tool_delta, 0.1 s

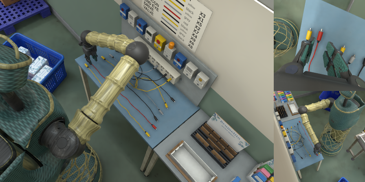R -238 1358 1013, 0 100 1, 74 -1 68, 36. Base. Camera 2272, 5 87 49, 100 -6 0

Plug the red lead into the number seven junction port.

R500499504500500500488 B500500500
